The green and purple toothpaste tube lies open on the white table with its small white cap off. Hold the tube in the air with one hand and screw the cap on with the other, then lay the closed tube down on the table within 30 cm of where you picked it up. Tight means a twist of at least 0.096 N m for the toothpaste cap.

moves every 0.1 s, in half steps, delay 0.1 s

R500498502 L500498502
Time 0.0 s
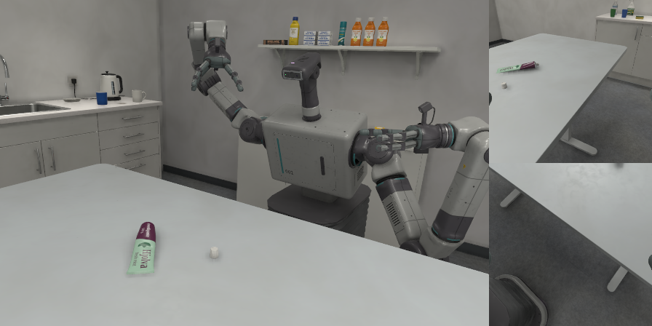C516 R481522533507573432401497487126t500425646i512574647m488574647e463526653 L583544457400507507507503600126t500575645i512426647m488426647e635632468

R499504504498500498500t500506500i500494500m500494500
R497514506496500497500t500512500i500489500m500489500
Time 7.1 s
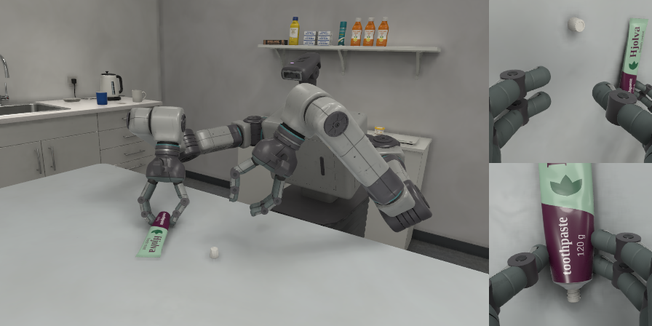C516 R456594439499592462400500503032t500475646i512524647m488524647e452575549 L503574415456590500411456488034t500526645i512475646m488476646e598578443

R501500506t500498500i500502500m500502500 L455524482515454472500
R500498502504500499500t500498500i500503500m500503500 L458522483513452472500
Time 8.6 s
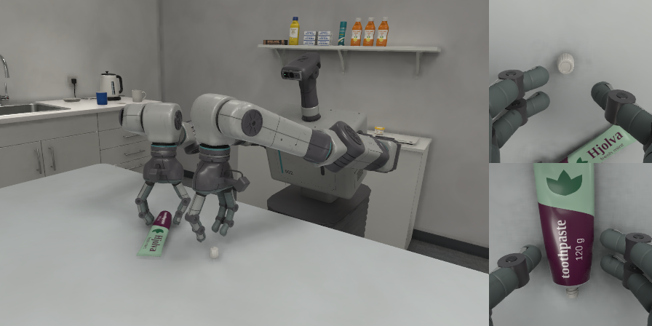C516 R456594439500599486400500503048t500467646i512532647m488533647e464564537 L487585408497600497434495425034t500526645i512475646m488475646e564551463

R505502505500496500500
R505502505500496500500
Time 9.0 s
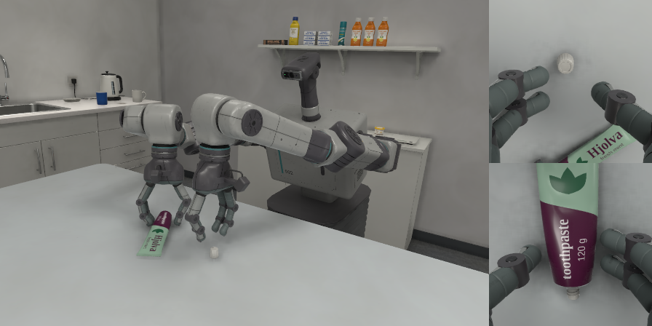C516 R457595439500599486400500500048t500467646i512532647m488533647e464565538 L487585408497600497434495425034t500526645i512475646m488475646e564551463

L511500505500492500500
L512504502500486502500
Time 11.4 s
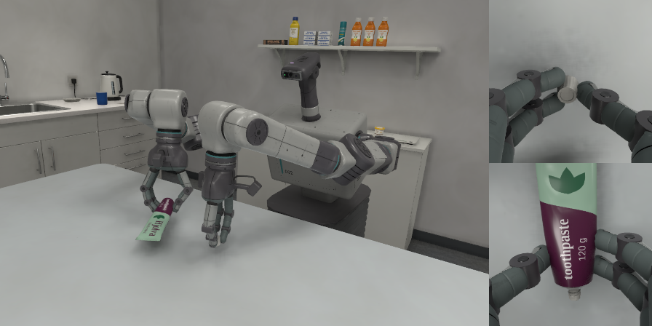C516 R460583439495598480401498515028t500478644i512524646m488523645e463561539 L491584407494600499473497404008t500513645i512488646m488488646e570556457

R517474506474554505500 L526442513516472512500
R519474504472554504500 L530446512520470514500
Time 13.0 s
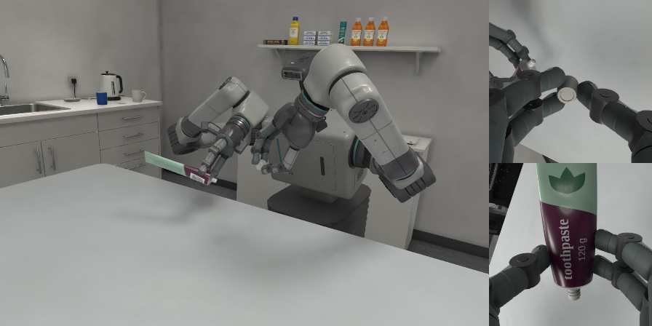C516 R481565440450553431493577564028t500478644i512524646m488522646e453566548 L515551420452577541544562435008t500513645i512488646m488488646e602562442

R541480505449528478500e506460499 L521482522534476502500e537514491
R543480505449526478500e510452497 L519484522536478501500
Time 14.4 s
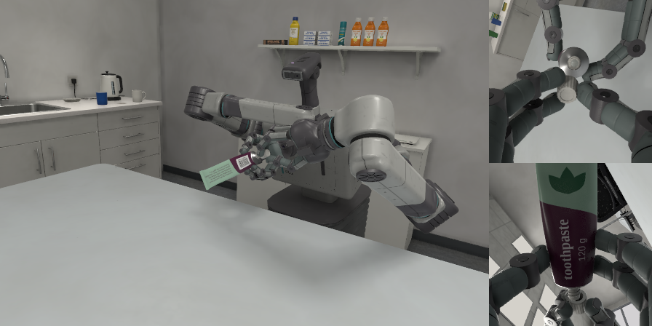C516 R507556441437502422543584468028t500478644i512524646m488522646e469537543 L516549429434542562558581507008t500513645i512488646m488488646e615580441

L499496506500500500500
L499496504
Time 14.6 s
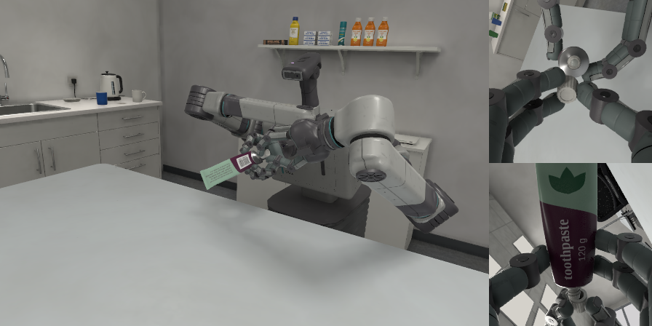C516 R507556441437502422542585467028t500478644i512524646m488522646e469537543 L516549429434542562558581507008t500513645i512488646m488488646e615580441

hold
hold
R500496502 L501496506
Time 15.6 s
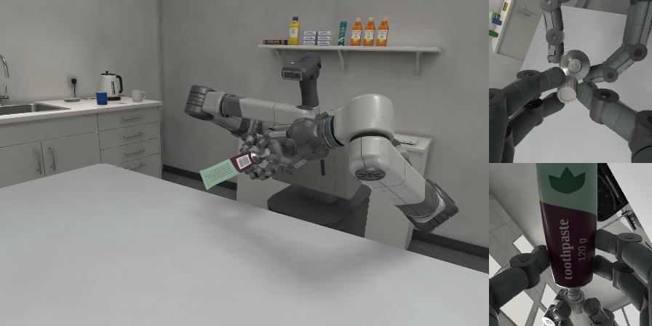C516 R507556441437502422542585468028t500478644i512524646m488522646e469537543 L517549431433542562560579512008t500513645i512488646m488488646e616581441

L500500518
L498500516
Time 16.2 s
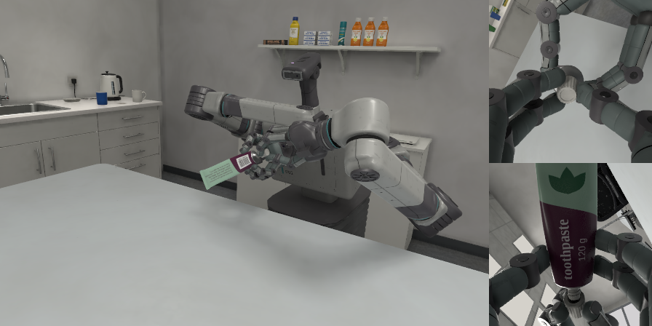C516 R507556441437502422542585468028t500478644i512524646m488522646e469537543 L516550434434541562562577516007t500512645i512488646m488489646e618582441

L501496510494490499500
L502496512488484500500
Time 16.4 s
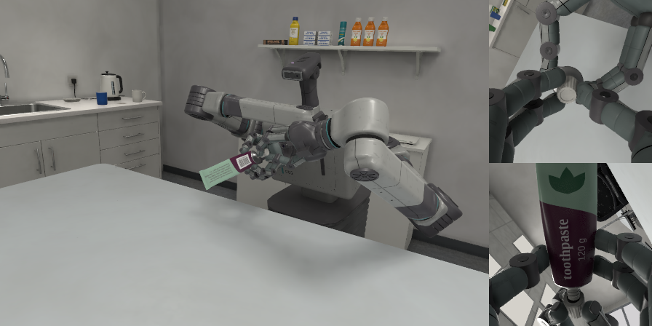C516 R506556441437502422542585468028t500478644i512524646m488522645e469537543 L516550435433542561562576516007t500513645i512488646m488489646e619582441

L501496510484478498500
L499494510482476498500
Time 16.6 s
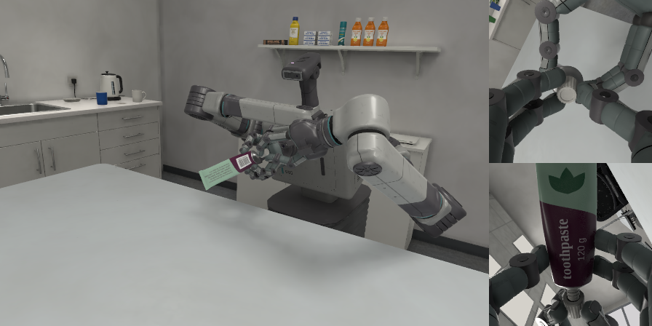C516 R507556441437502422542585468028t500478644i512524646m488522645e469537543 L516550435429545554561577517007t500512645i512488646m488489646e623582441

L499496508484476498500
L499498506488480498500
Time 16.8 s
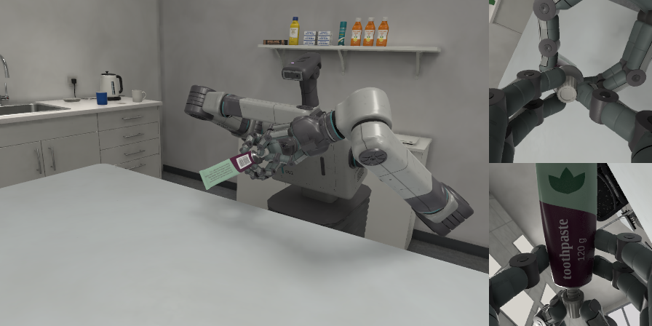C516 R507556441437501422542585467028t500478644i512524646m488522645e469537543 L516550436425549545560578517007t500512645i512488646m488489646e627581441

L499498506490486499500
hold
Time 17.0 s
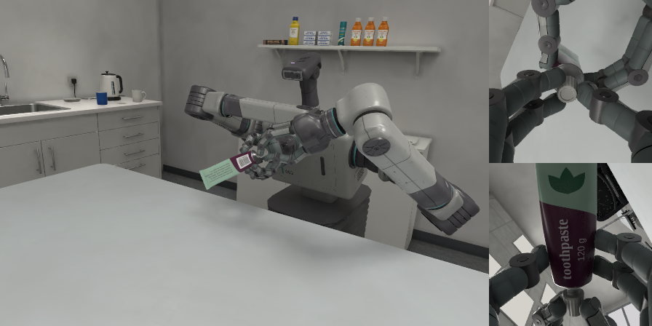C516 R507556441437502422542585468028t500478644i512524646m488522645e469537543 L516550436423551538560578518007t500512645i512488646m488489646e629580441

L501496504
hold
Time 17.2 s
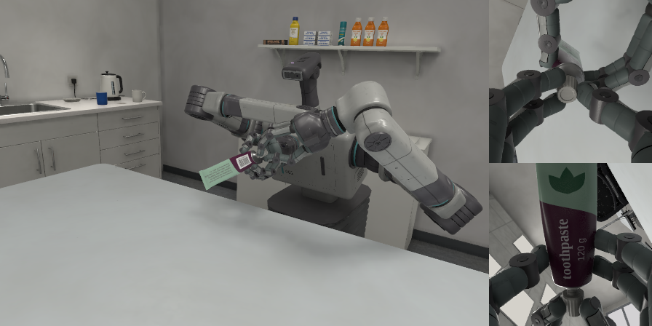C516 R507556441437502422542585468028t500478644i512524646m488522645e469537543 L516551436422551535560578518007t500512645i512488646m488489646e629580441

hold
R498496502506496497500e497494504 L500496502464524515500
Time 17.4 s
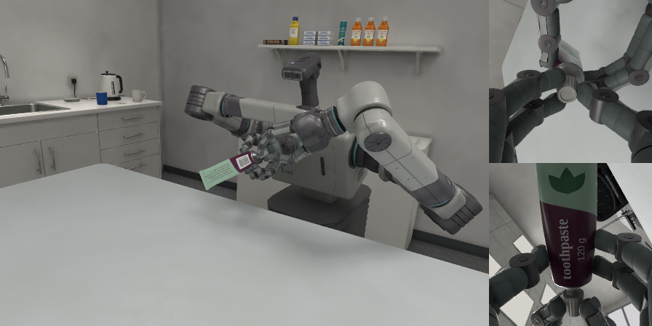C516 R507556441437502422542585468028t500478644i512524646m488522645e469537543 L516551436422551536560578518007t500512645i512488646m488489646e629580441

R498494502511492494500 L498496502427548532500
R497494504513492494500e490488515 L498496502412558540500
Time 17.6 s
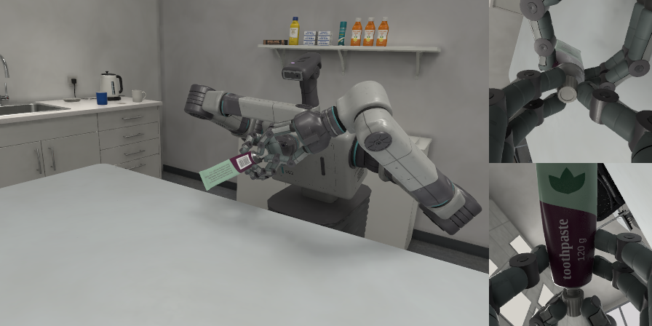C516 R507556441439506421545585472028t500477644i512524646m488522645e468535544 L516550436422552536551585488007t500513645i512488646m488489646e628581441

R497496504513492494500e490486517 L498498500411558542500
R498494502515490494500 L498496500409560542500
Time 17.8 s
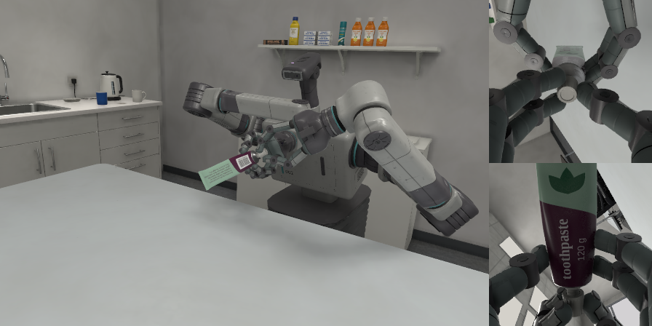C516 R506556441442511419547585477028t500477644i512524646m488522645e467533546 L516551436422552535533582453007t500513645i512488646m488489646e626583441

R501492504515490494500 L498494500409560542500
R499496504513492492500 L498494502410560540500
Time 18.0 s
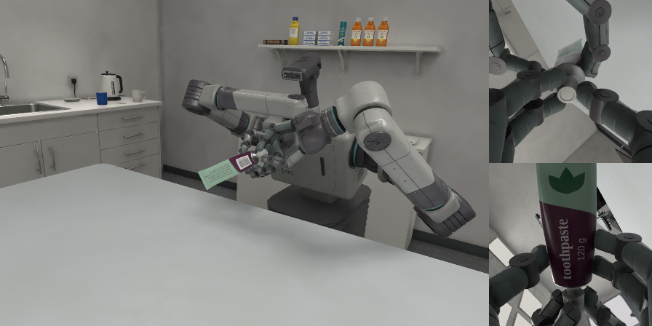C516 R506556441445517418550585484028t500477644i512524646m488522645e466533548 L515550435422551535508565424007t500512645i512488646m488489646e625583441

R499496504513490492500 L498496502408560540500
R498494502515490494500 L498494502408560540500
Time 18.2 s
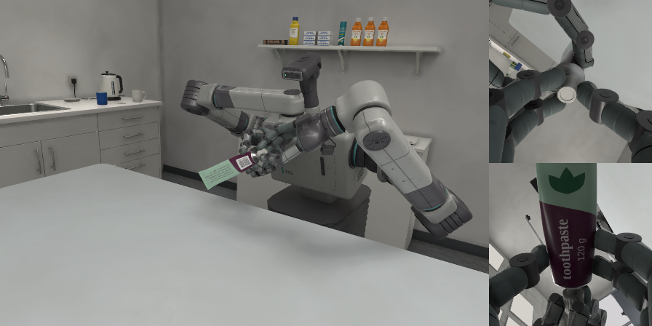C516 R506556441448522417553584490028t500478644i512524646m488522645e464534549 L515550435422552535482536408007t500512645i512488646m488489646e623584441

R499494504515490494500 L499494504409560542500
R499494504513490494500 L499494504411560542500
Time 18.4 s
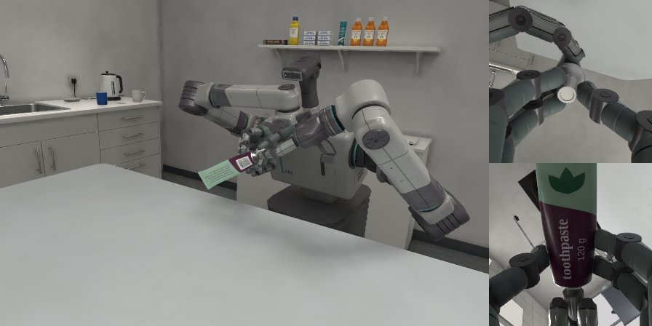C516 R506556441452528417555584497028t500477644i512524646m488522645e462534550 L515550435422552535459500409007t500512645i512488646m488489646e622585441

R499494504513490494500 L499494506410560540500
R498496502513492494500 L499494506408560540500
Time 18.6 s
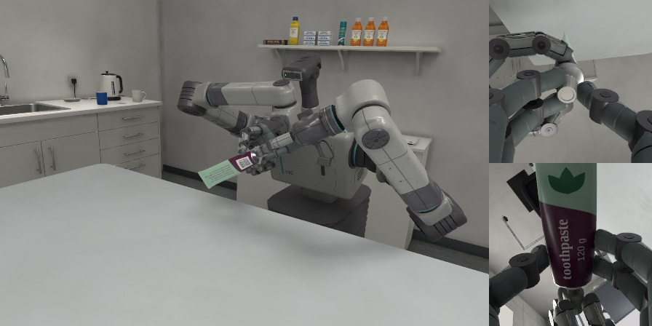C516 R506556441455533417556583503028t500477644i512524646m488522645e461534551 L515550435422552535443466425007t500512645i512488646m488489646e621586441

R498496502513492494500 L499496506409560542500
R498494502513490494500 L501496506411560542500
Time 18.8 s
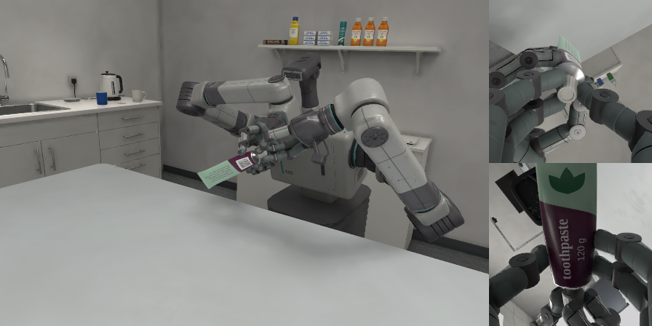C516 R506556441458538417558581508028t500477644i512524646m488522645e460535552 L515550436422552535437437454007t500512645i512488646m488489646e620587442

R499494504513490494500e491506505 L501496506411560542500
R499494504513490494500 L501496506409560542500
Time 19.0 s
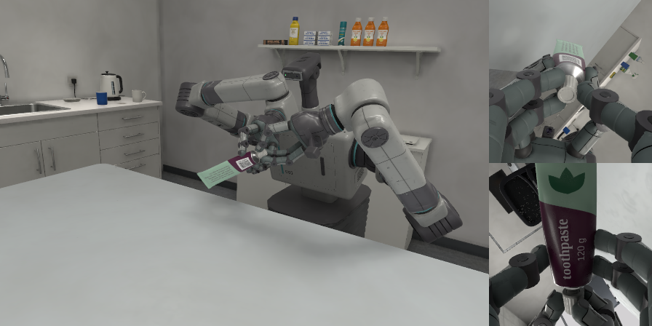C516 R506556441462543418559579514028t500477644i512524646m488522645e459535553 L515550436422552535442419491007t500512645i512488646m488489646e619587442

R498494502513490492500 L501496508410560540500e482512502
R498496502515490492500 L501498506410558540500
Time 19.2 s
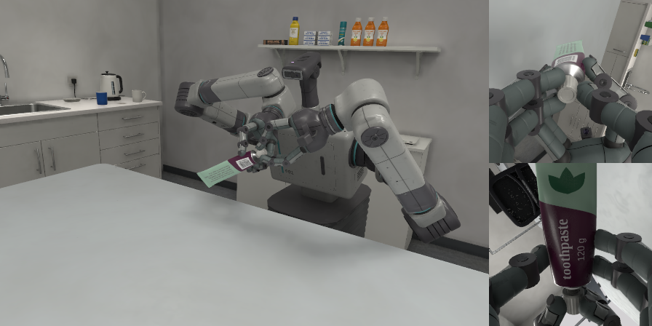C516 R506555441466548419561577520028t500477644i512524646m488522645e458536553 L515550437422552535457415530007t500512645i512488646m488489646e618588442

R496496502515490494500 L499500504410560540500
R498494502513490494500 L501496504411560542500
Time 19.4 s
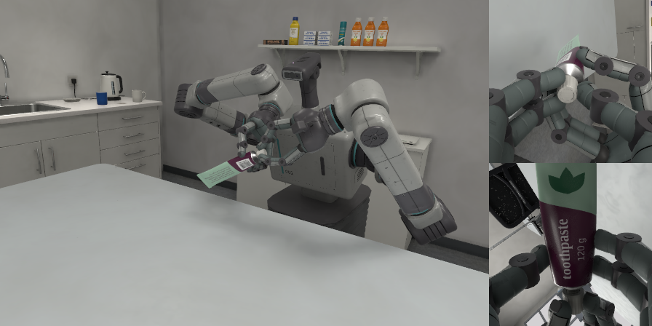C516 R506556441470554421562574527028t500477644i512524646m488522645e458537553 L515550436422552535478425562007t500512645i512488646m488489646e617590442

R501494504513492494500 L503498506409562542500
R501496504513492494500 L503500506409560542500
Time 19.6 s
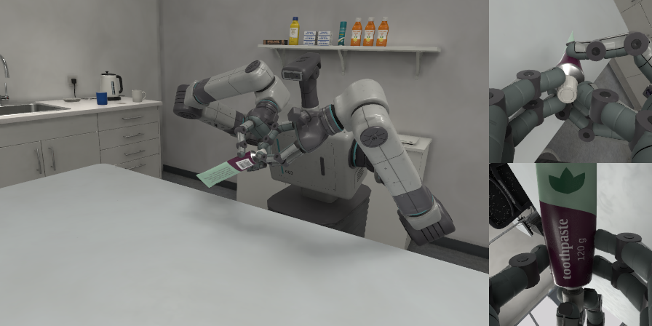C516 R506556441474558423562571532028t500477644i512524646m488522645e457538553 L515550437422552535504448585007t500512645i512488646m488489646e616590442

R498494502513490494500 L502498504409560542500
R498494502513490494500 L500500502409560542500
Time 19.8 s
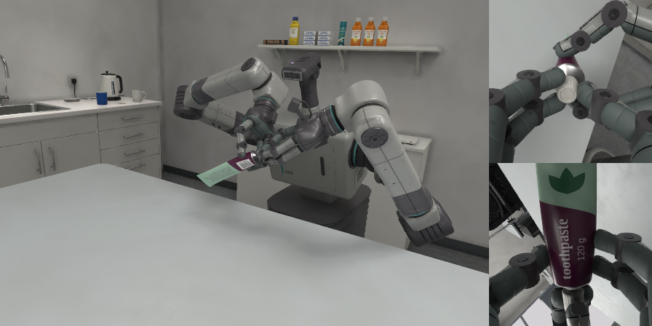C516 R506556441478562425563568538028t500477644i512524646m488522645e457538553 L515550437422551535528480594007t500512645i512488646m488489646e616591443

R498496502515490494500 L500500502408562540500
R498496502515490492500 L500500502408560540500
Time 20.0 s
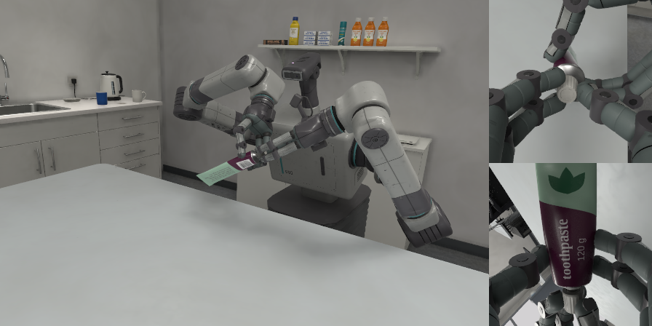C516 R506556441482567428563565544028t500477644i512524646m488522645e457539552 L515551437422552535549515586007t500512645i512488646m488489646e615592443

R498494502513490492500 L500498502414558539500t500495498i500504499m500504499
Re501504496 L501498504445538525500t500498500i500501500m500501500
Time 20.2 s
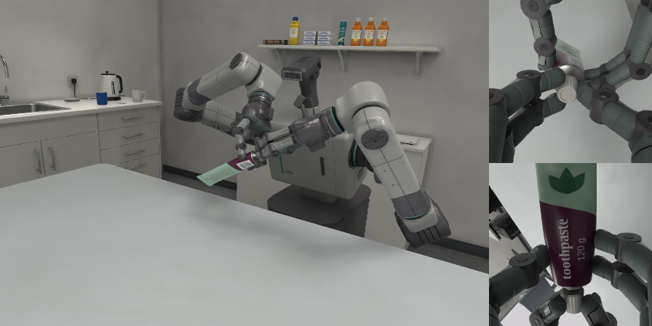C516 R506555441486571431563560549028t500477644i512524646m488522645e457540552 L515551436422551535560547565007t500512645i512488646m488489646e615592443

Lt500501500i500499500m500499500
L501496504t500501500i500499500m500499500
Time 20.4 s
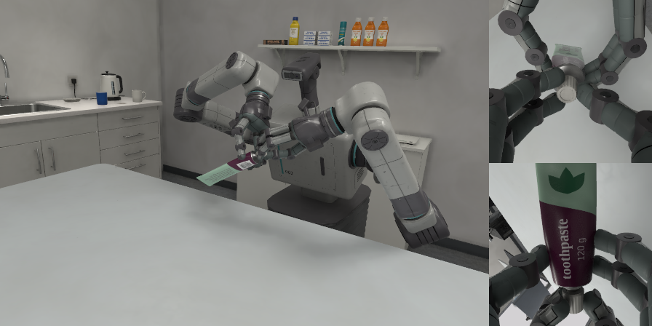C516 R506556441487571431563560550028t500477644i512524646m488522645e457540552 L516551436422552536562555556009t500513645i512487646m488488646e614593443

L501496504498500500500t500502500i500498500m500498500
Lt500502500
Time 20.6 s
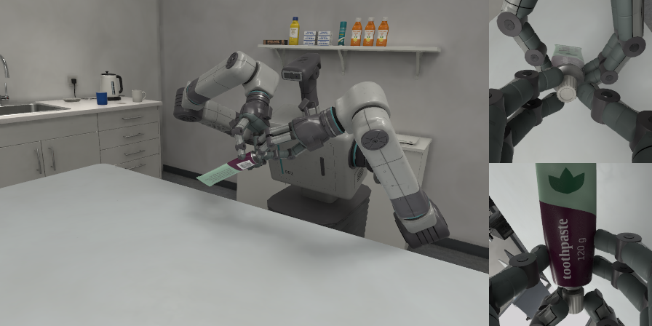C516 R506555441487571431563560550028t500477644i512524646m488522645e457540552 L516551437422552535562555556011t500514645i512486646m488487646e614592443

hold
Li500499499m500499499
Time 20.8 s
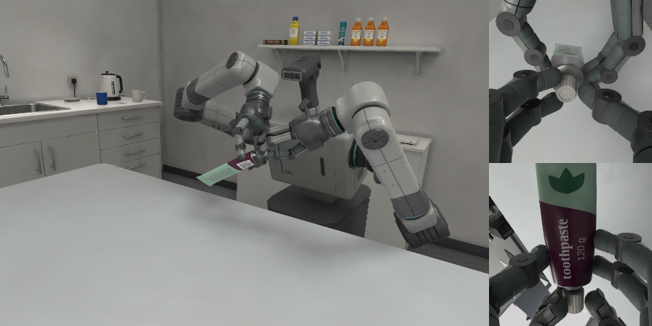C516 R506556441487571431563560550028t500477644i512524646m488522645e457540552 L516551436422552535562556555013t500516645i512485646m488486646e614593443

Lm500499499
hold
L499496504506496497500
R501496504494504503500 L499496504536476483500
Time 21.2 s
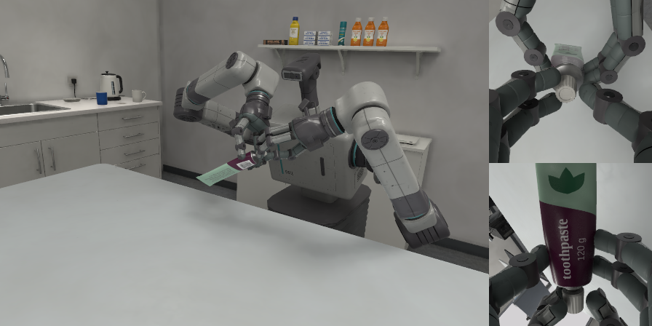C516 R506555441487571431563560550028t500477644i512524646m488522645e457540552 L516551437422552535562554557014t500516645i512484645m488486646e614592443

R501498504489508506500 L499494504571454469500e496500501
R503498506487510508500 L501494504588442460500i500500501m500499501
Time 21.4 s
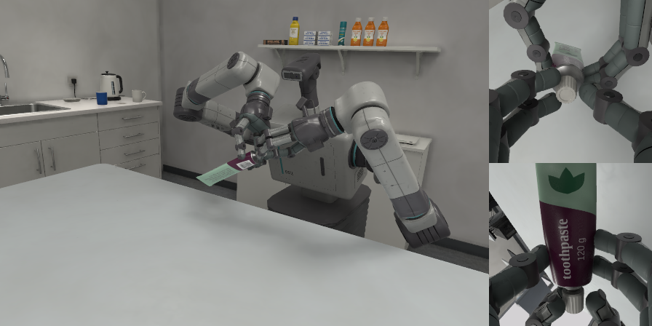C516 R506556441484568429563563546028t500477644i512524646m488522645e457539552 L515551437422552535556532577014t500516645i512484645m488486646e615592443

R501498506487510506500 L501494504589440458500t500501500
R501498504487510506500 L499494504589438458500t500502500i500499501m500498501
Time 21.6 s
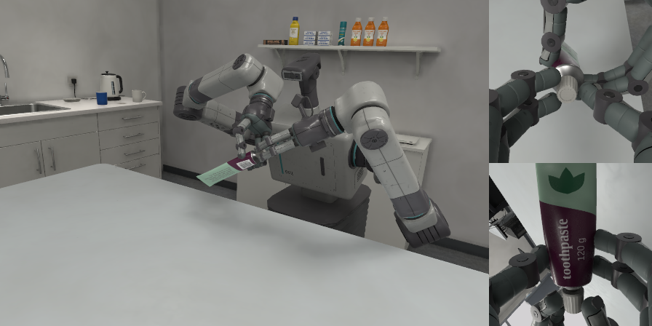C516 R506556441480565426563566541028t500477644i512524646m488522645e457538553 L515551437422552535540497592014t500516645i512484646m488485646e615592443

R501498504485510506500 L499494504589438458500
R502498504485508508500 L499494504590442460500
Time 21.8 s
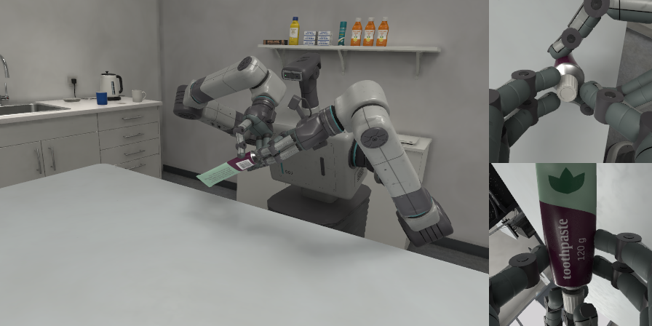C516 R506556441476560424563569535028t500477644i512524646m488522645e457537553 L515550437422552535516463592016t500517645i512484646m488484646e616591442

R503498506485508508500 L498492502592440460500
R502498504487510506500 L498496500591438458500e498496500
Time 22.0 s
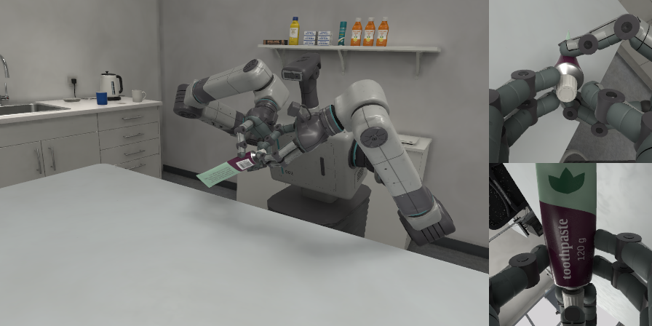C516 R506556441472555421562573529028t500477644i512524646m488522645e457537554 L515550437422551535491435575017t500518645i512484646m488484647e617590442

R501498504487510506500 L498496502589440458500
R501498504487510508500 L498496502590440460500
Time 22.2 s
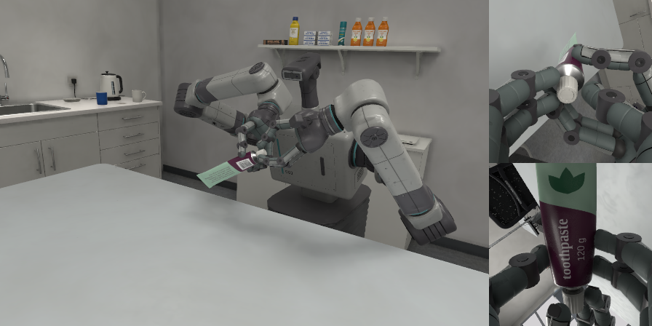C516 R506556441468551420562575523028t500477644i512524646m488522645e458536553 L515550436422552535466418546017t500518645i512484646m488484647e617589442

R501498506485508508500 L500496502589440458500
R502496504485508506500 L500496502589440458500
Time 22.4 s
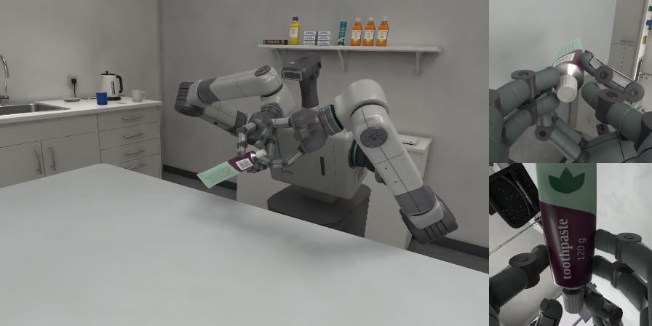C516 R506556441464546419560578517028t500477644i512524646m488522645e459535553 L515550436422552535448415509017t500518645i512484646m488484647e618588442

R501498504487510506500 L500496500589440458500
R501498504487510506500 L500498500592438460500
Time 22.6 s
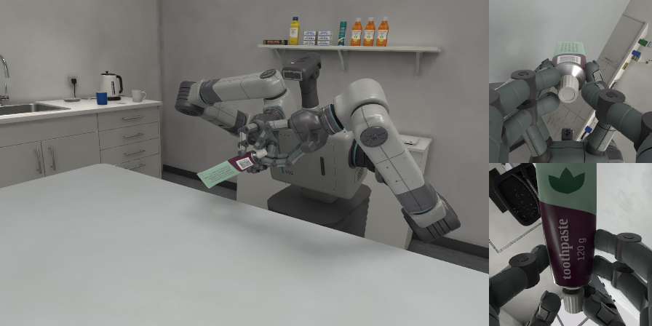C516 R506556441461541418559580511028t500477644i512524646m488522645e460534553 L515550436422552535438427470017t500518645i512484646m488484647e619587442

R502498504485510506500 L500500502592440460500
R502498504485510506500 L500500502591440458500
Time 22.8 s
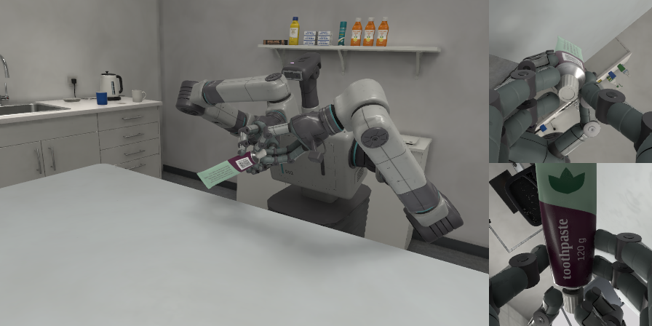C516 R506556441457535417558582505028t500477644i512524646m488522645e461534552 L515550436422552535440452436017t500518645i512484646m488484647e621587442

R501498504487510508500e515492490 L500498502589440458500
R501498504487508508500 L501496504589440458500e502494500
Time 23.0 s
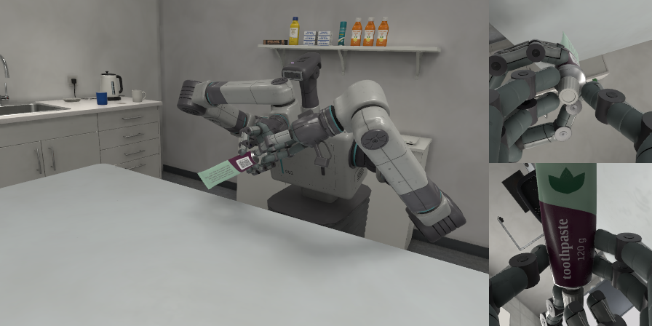C516 R506556441453530417556583499028t500477644i512524646m488522645e462533551 L515550436422552535451485414017t500518645i512484646m488484647e622585442

R502496504485508506500 L501496504590442460500
R501502504485510506500 L500500502591440458500
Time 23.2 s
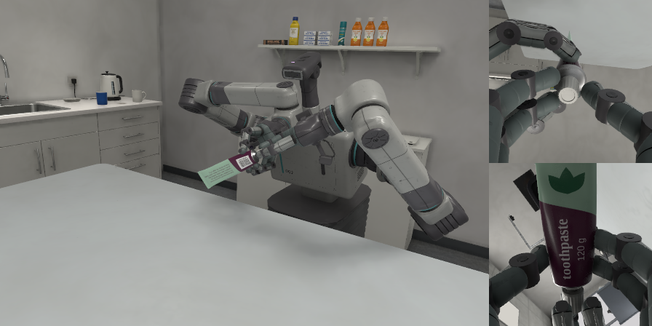C516 R507556441450525417554584493028t500477644i512524646m488522645e464532550 L515550436422552536471521407017t500518645i512484646m488484647e622585442

R500498502487510506500 L502498502589440458500
R502498504487510508500 L503498506589440458500
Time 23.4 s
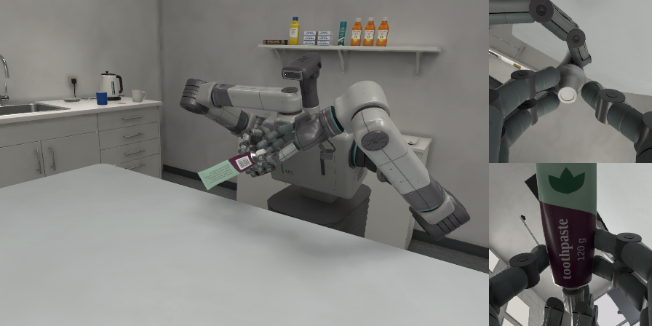C516 R506556441447520418552585487028t500477644i512524646m488522645e465532549 L515551435422552535496552415017t500518645i512484646m488484647e624584441

R501498504485510508500 L503498506591438458500
R501498504485510506500t500526489i500474489m500479492 L501498506591438458500
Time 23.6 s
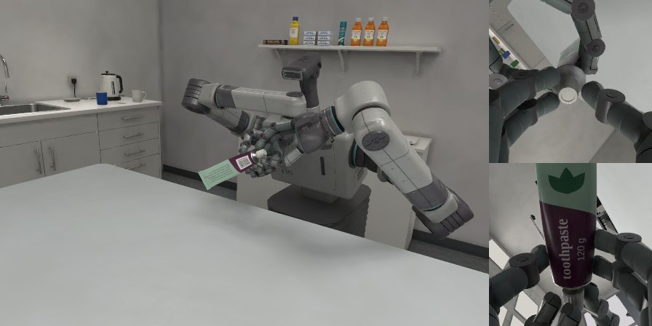C516 R507556441443514419548585481028t500477644i512524646m488522645e467532547 L515551436422552535522575438017t500518645i512484646m488484647e626583441

R500498502485510506500 L501496506592440460500
R500498502487508506500e526494483 L501496506592440460500
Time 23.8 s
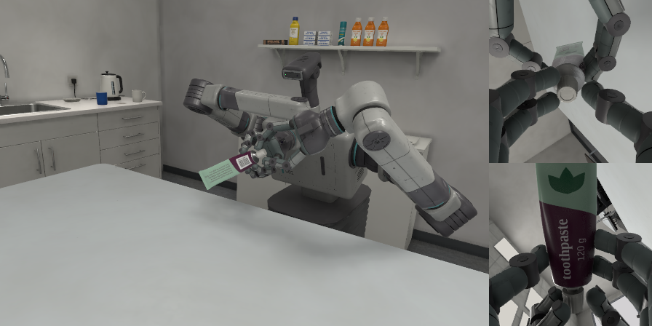C516 R506556441440508420546585474028t500477644i512524646m488522645e469532546 L515551436422552536543585471017t500518645i512484646m488484647e627582441

R502498504487508506500 L501496504586444461500
R501496504491506505500e515492494 L501496506555464475500
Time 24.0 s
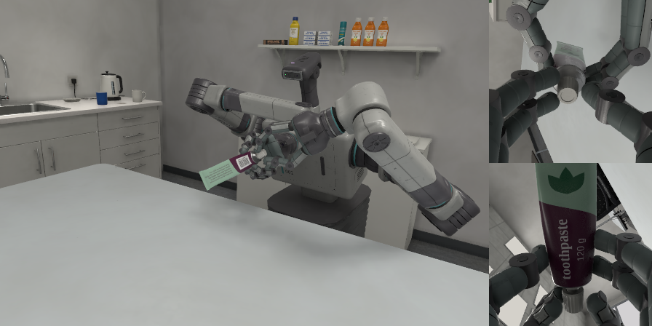C516 R506556441438503422543584469028t500477644i512524646m488522645e471531545 L516551436422551536558581509017t500518645i512484646m488484647e628581441

R501498504 L501496504521486489500
hold
